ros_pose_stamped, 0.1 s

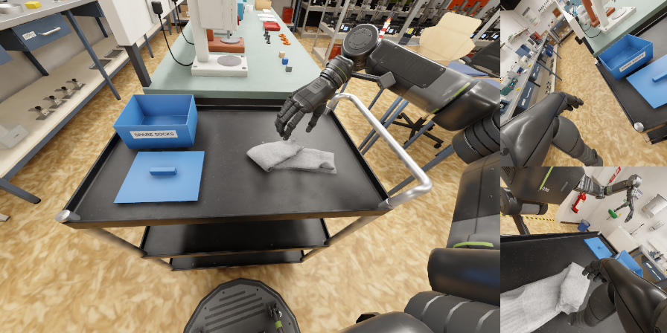R 493 -266 932, -2 12 -99, -25 96 12, 77, tips 15 1 124, 21 93 125, 4 92 126, -13 93 121, -28 94 107. L 424 378 1054, 0 0 -100, -100 9 0, 96, tips 15 13 123, 21 -104 125, 4 -107 126, -12 -107 122, -28 -104 102. Base. Head -16 40. Camera 175 -22 1229, 59 -21 -78, -26 -96 6
right_pose: {position: {x: 0.4928, y: -0.2659, z: 0.9316}, orientation: {x: 0.128, y: -0.990, z: -0.060, w: 0.005}}
right_gripper: {position: 0.0768}
right_thumb: {thumb_x: 0.0150, thumb_y: 0.0009, thumb_z: 0.1242}
right_index: {index_x: 0.0210, index_y: 0.0930, index_z: 0.1255}
right_middle: {middle_x: 0.0036, middle_y: 0.0924, middle_z: 0.1255}
right_ring: {ring_x: -0.0127, ring_y: 0.0931, ring_z: 0.1214}
right_little: {little_x: -0.0277, little_y: 0.0944, little_z: 0.1073}
left_pose: {position: {x: 0.4243, y: 0.3783, z: 1.0536}, orientation: {x: -0.675, y: 0.737, z: 0.000, w: 0.001}}
left_gripper: {position: 0.0960}
left_thumb: {thumb_x: 0.0150, thumb_y: 0.0126, thumb_z: 0.1228}
left_index: {index_x: 0.0210, index_y: -0.1042, index_z: 0.1247}
left_middle: {middle_x: 0.0039, middle_y: -0.1065, middle_z: 0.1257}
left_ring: {ring_x: -0.0122, ring_y: -0.1065, ring_z: 0.1216}
left_little: {little_x: -0.0278, little_y: -0.1042, little_z: 0.1022}
base: {forward: 0.0000, left: 0.0000, turn_left: 0.000}
head: {pan: -0.273, tilt: 0.697}

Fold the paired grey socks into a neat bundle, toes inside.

right_pose: {position: {x: 0.4932, y: -0.2675, z: 0.9121}, orientation: {x: 0.130, y: -0.990, z: -0.061, w: 0.007}}
right_gripper: {position: 0.0678}
right_thumb: {thumb_x: 0.0150, thumb_y: 0.0069, thumb_z: 0.1242}
right_index: {index_x: 0.0210, index_y: 0.0884, index_z: 0.1255}
right_middle: {middle_x: 0.0036, middle_y: 0.0875, middle_z: 0.1255}
right_ring: {ring_x: -0.0127, ring_y: 0.0872, ring_z: 0.1214}
right_little: {little_x: -0.0277, little_y: 0.0904, little_z: 0.1088}
left_pose: {position: {x: 0.4242, y: 0.3781, z: 1.0536}, orientation: {x: -0.675, y: 0.737, z: 0.000, w: 0.000}}
left_thumb: {thumb_x: 0.0149, thumb_y: 0.0127, thumb_z: 0.1233}
left_index: {index_x: 0.0210, index_y: -0.1056, index_z: 0.1246}
left_middle: {middle_x: 0.0040, middle_y: -0.1067, middle_z: 0.1256}
left_ring: {ring_x: -0.0122, ring_y: -0.1067, ring_z: 0.1215}
left_little: {little_x: -0.0277, little_y: -0.1045, little_z: 0.1026}
